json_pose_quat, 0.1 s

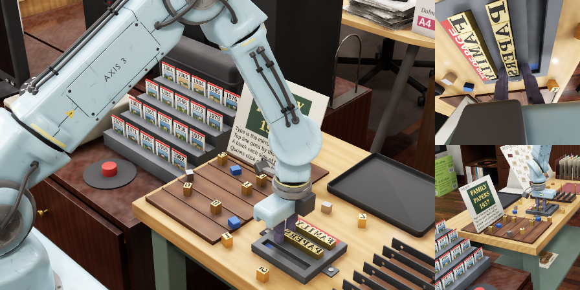R 538 -147 24, 1 0 -100, -100 1 -1, 22. Base. Camera -194 -706 769, 60 61 -53, 71 -70 -1
{"arm": {"position": [0.538, -0.147, 0.024], "rotation": [0.003, -0.704, 0.710, -0.002], "gripper": 0.022}, "base": [0.000, 0.000, 0.000]}

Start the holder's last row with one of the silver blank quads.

{"arm": {"position": [0.538, -0.147, 0.026], "rotation": [0.003, -0.704, 0.710, -0.003], "gripper": 0.031}}
